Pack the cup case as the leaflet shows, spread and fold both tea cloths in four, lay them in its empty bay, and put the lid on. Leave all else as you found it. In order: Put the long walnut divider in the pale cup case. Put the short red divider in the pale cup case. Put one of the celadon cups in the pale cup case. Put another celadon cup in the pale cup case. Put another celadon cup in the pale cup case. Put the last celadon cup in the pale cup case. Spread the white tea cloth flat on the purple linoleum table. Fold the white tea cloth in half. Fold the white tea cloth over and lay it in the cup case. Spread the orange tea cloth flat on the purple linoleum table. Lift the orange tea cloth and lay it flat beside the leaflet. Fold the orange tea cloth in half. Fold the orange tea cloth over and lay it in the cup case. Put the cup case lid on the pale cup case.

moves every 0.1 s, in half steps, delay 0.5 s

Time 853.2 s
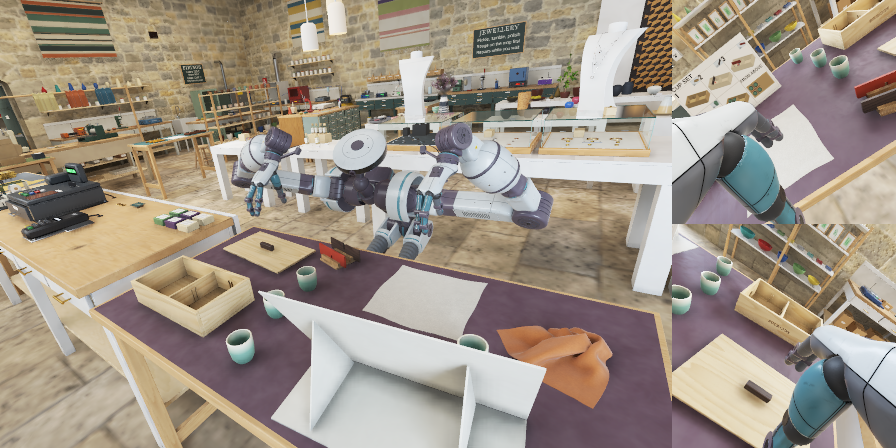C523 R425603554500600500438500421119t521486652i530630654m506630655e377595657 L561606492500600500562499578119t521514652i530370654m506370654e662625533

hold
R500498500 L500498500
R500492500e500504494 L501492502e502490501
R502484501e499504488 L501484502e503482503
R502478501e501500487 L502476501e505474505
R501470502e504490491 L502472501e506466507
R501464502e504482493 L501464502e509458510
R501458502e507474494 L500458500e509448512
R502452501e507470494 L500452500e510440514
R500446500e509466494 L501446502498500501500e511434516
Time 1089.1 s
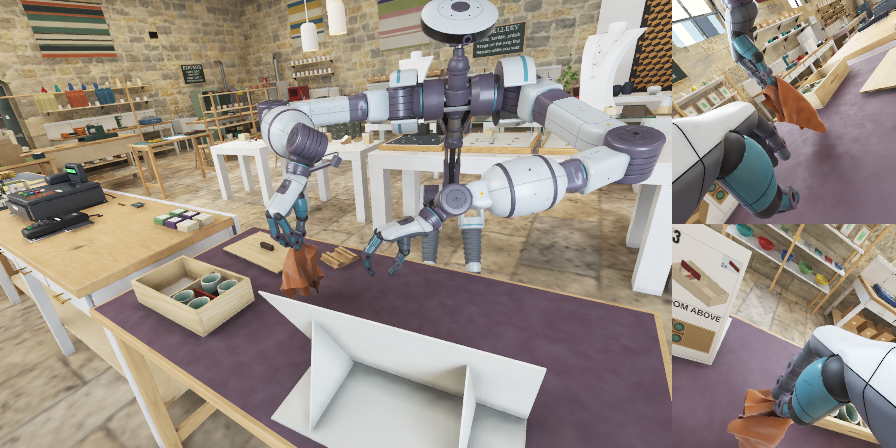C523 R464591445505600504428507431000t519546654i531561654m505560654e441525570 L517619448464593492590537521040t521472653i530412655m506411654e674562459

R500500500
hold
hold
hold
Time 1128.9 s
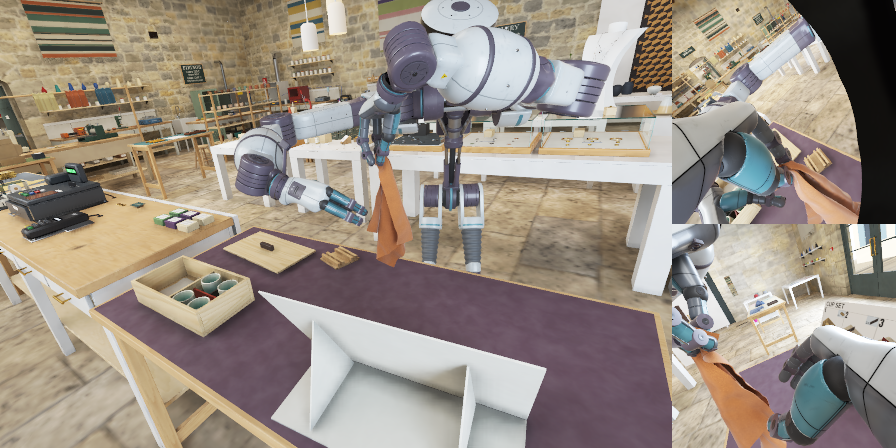C523 R501574442575559529541492409049t521524653i530592655m506593654e444537561 L520545451494599513545514412000t521448654i531434655m504438655e632519457

hold
hold
hold
hold
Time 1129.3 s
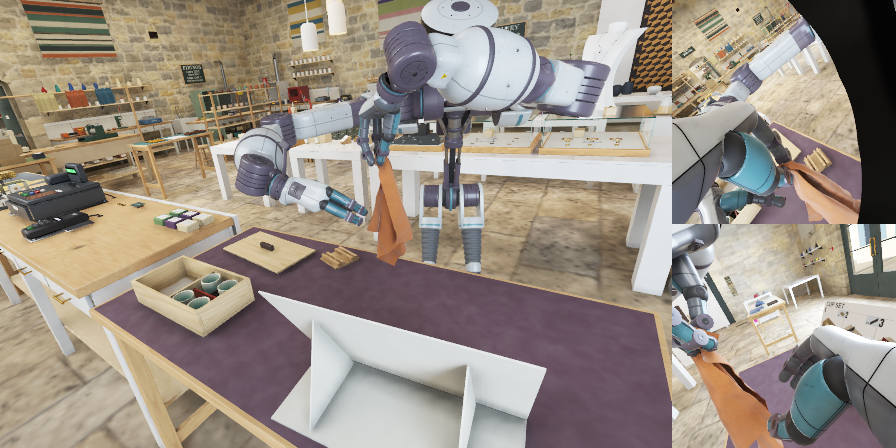C523 R501574442575559529541492409049t521524653i530592655m506593654e444537561 L520545451494599513545514412000t521448654i531434655m504438655e632519457

hold
hold
hold
hold
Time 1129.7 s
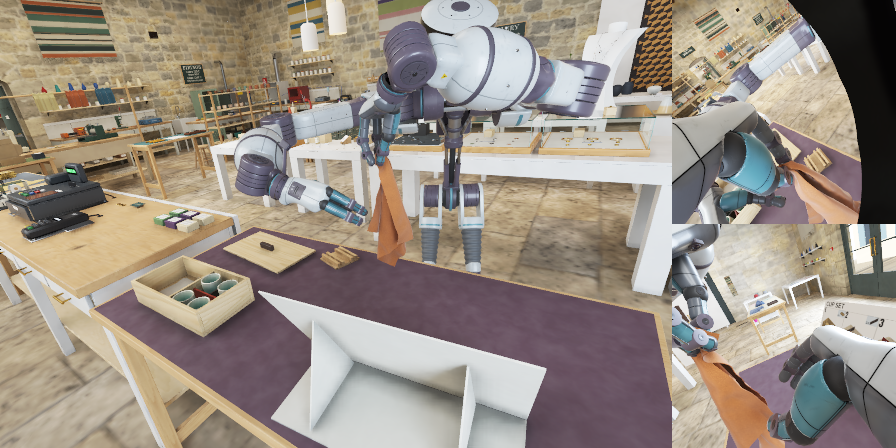C523 R501574442575559529541492409049t521524653i530592655m506593654e444537561 L520545451494599513545514412000t521448654i531434655m504438655e632519457

hold
hold
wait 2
R514510506t500501500i500499500m500499500
R528522511i500498500m500498500e499526511
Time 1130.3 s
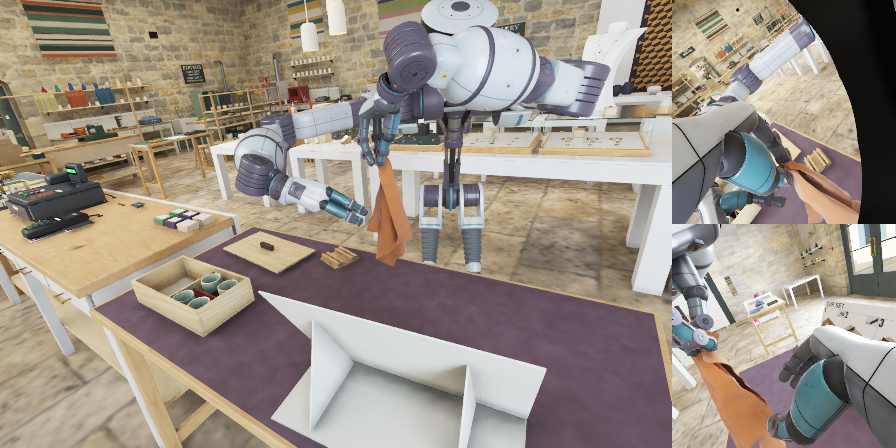C523 R501574442575559529541492409049t521524653i530592655m506593654e444537561 L520545451494599513545514412000t521448653i531434655m504438655e632519457

R535530515t500503500m500499500e499538513
R533528514t500507499i500496499m500498499e501538510
R533526514499500498500t500501500i500499500m500499500
R535528513t500503500i500497500m500498500
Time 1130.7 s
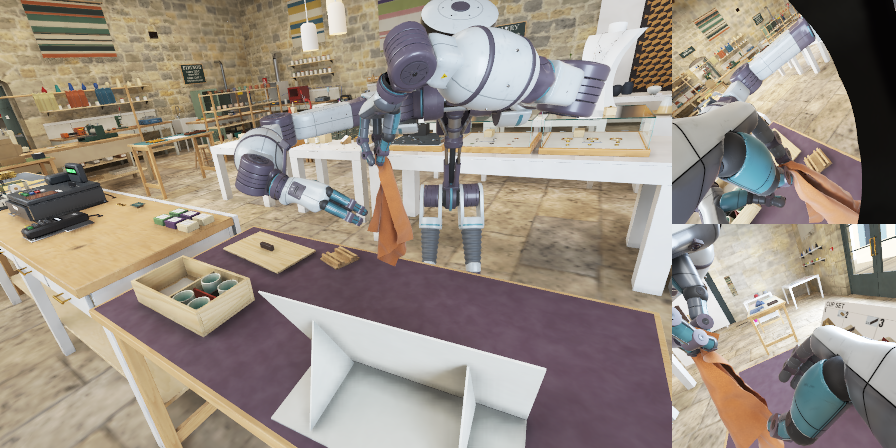C523 R501574442575559529541492409049t521524653i530592655m506593654e444537561 L520545451494599513545514412000t521448654i531434655m504438655e632519457

R535530513t500498501i500500501m500500501
R532526512t500501500i500499500
R519518509t500499500i500501500m500499500
R507508504t500499500m500499500
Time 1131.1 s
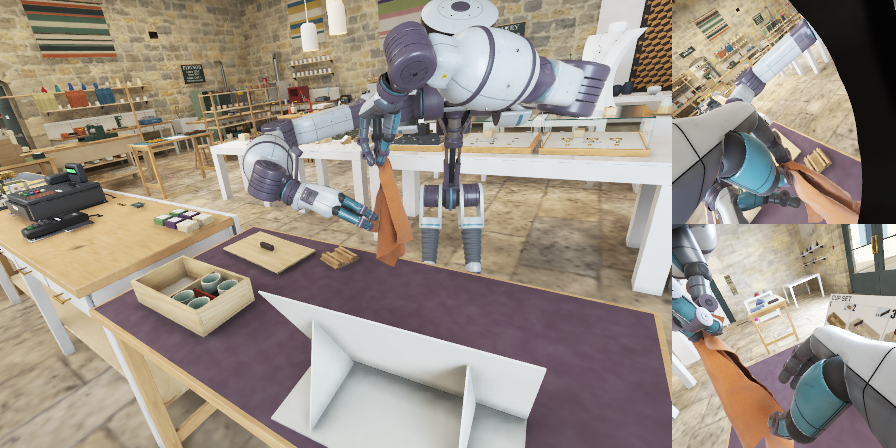C523 R508580445575559529541492409042t521528653i530589654m506591654e444543563 L520545451493599513545514412000t521448653i531434655m504438655e632519457

hold
Rt500502500i500498500m500498500
Rt500505500i500495500m500495500
Rm500495500
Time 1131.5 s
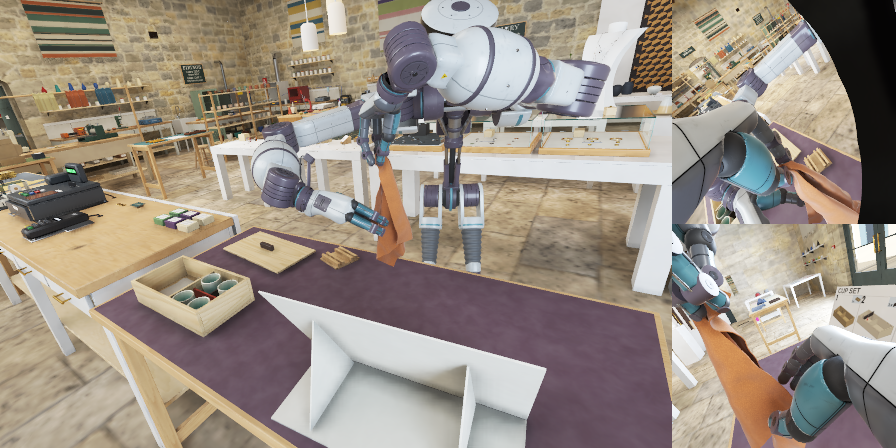C523 R515585447576559529541491409041t521528653i530588655m506590655e444546564 L520545451494599513545514412000t521448653i531434655m504438655e632519457

Rt500505500i500495500m500495500
Rt500504500i500495500m500495500
Rt500504500i500495500m500495500
Rt500504500i500495500m500495500
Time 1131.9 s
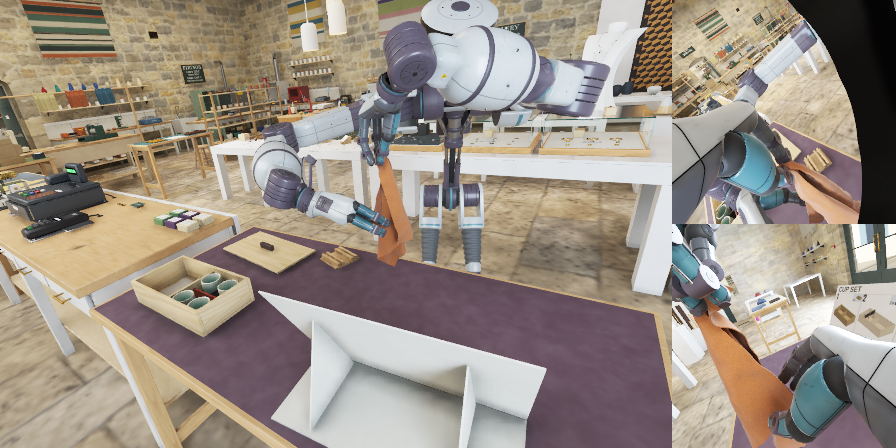C523 R515586448576559529541491409040t521528653i530588655m506588655e444546565 L520545451494599513545514412000t521448653i531434655m504438655e632519457

Rt500504500i500495500m500495500
Rt500504500i500495500m500495500
Rt500505500i500495500m500495500
Rt500505500i500494500m500495500
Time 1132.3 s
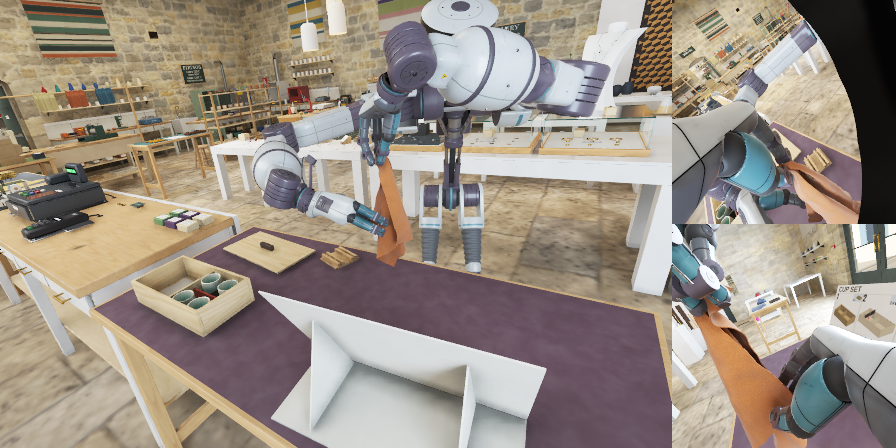C523 R515586447576559529541491409028t522534653i530582655m506582655e444546565 L520545451494599513545514412000t521448653i531434655m504438655e632519457

Rt500505500i500494500m500495500
Rt500505500i500494500m500494500
Rt499505500i500494500m500494500
Rt499505500i500494500m500494500
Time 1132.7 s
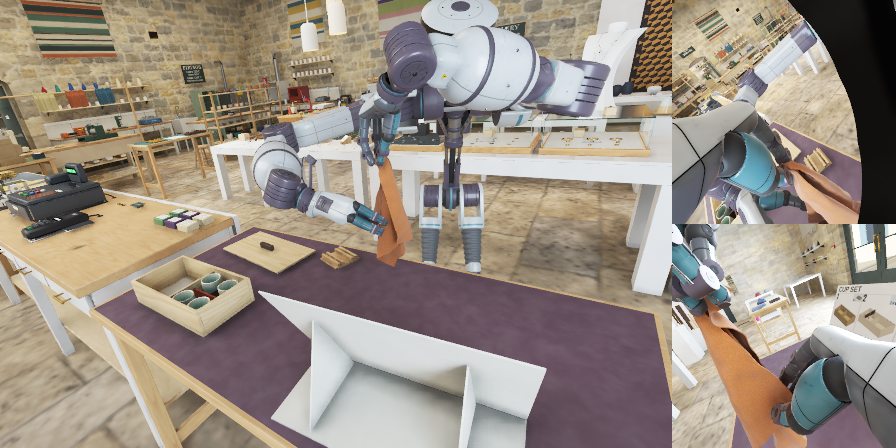C523 R515586447576559529541491409017t522539653i529575655m506575655e444546565 L520545451494599513545514412000t521448653i531434655m504438655e632519457

Rt500505500i500493500m500494500
Rt500505500i500494499m500494500
Rt500507499
Rt500505498m500499499
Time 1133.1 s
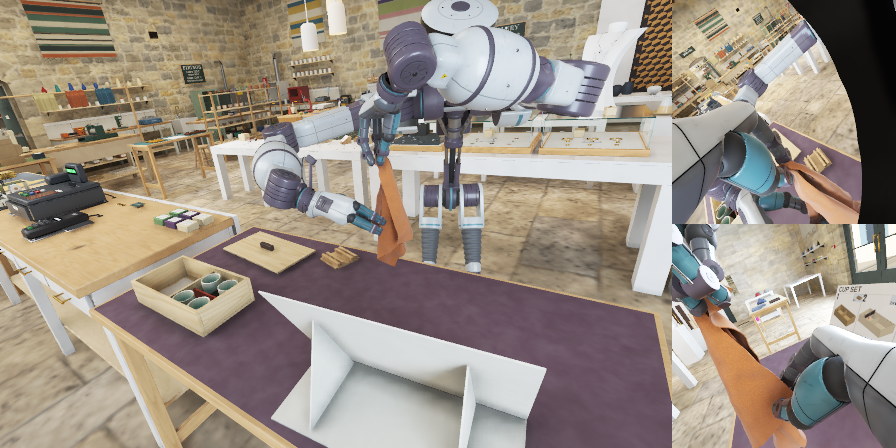C523 R515586447576559529541491409004t522545653i529569655m506569655e444546565 L520545451494599513545514412000t521448653i531434655m504438655e632519457

Rt501515495i500489496m500495497
Rt503525491i499482493m501492496
Rt504532488i498478491m501490495
hold
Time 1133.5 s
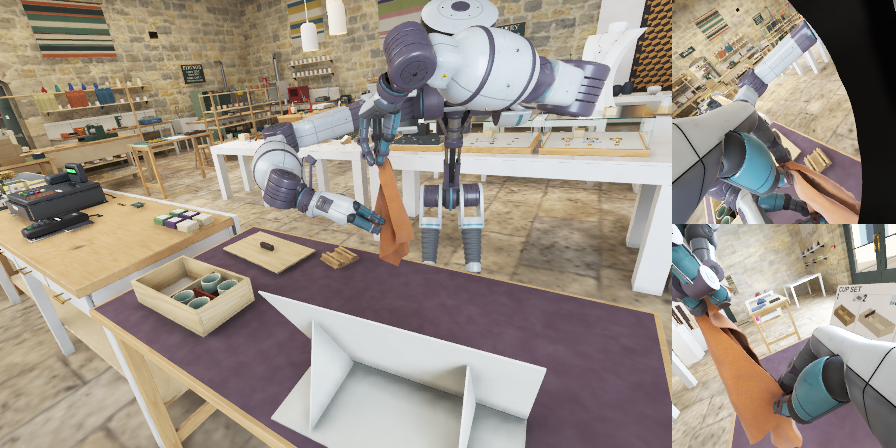C523 R515586447576559529541491409000t521546654i530565656m506562655e444546565 L520545451494599513545514412000t521448653i531434655m504438655e632519457

Rt504531487
hold
Ri496483492
hold
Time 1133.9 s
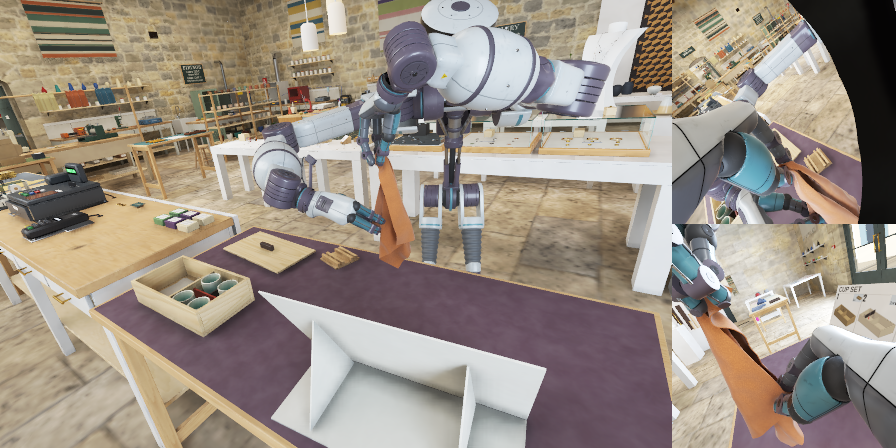C523 R515586447576559529541491409000t521548654i531563655m506561654e444546565 L520545451494599513545514412000t521448653i531434655m504438655e632519457

hold
hold
R501500502
R501498502
